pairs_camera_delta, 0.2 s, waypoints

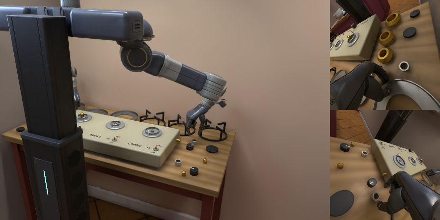R 146 107 1272, -3 93 37, -94 9 -32, 25, tips 15 19 125, 15 75 126, 6 43 74, -10 40 66, -21 39 59. L -580 5 1602, -8 85 52, -31 -52 80, 21, tips 15 -29 124, 23 -65 125, 6 -65 126, -10 -40 66, -21 -39 60. Base. Camera 637, 3 -93 -37

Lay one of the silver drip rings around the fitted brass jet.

R: position x=+0 y=+0 z=+0 grip=-1 thumb thumb_x=+0 thumb_y=+0 thumb_z=+0 index index_x=+0 index_y=+0 index_z=+0 middle middle_x=+0 middle_y=+0 middle_z=+0 ring ring_x=+0 ring_y=+0 ring_z=+0 little little_x=+0 little_y=+0 little_z=+0 | L: position x=+0 y=+0 z=+0 grip=-6 thumb thumb_x=+0 thumb_y=-6 thumb_z=+0 index index_x=+0 index_y=+4 index_z=+1 middle middle_x=+0 middle_y=+6 middle_z=+0 ring ring_x=+0 ring_y=+0 ring_z=+0 little little_x=+0 little_y=+0 little_z=+0 | base forward=+0 left=+0 turn_left=+0.0
